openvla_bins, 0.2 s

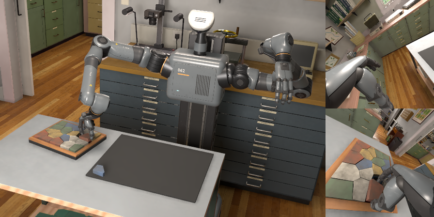R -364 124 1897, -3 93 37, -67 -29 69, 32, tips 16 10 123, 26 74 125, 6 44 63, -14 43 56. L 469 -57 1622, -6 90 42, 1 -42 91, 96, tips 17 13 122, 29 -106 123, 6 -107 125, -18 -107 121. Base. Camera 990, 6 -90 -42

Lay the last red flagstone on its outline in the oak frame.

128 132 129 128 128 128 46 128 128 128 128 128 128 128 128 128 128 128 128 128 128 128 128 128 128 255 128 128 128 128 128 128 128 128 128 128 128 128 128 128 128
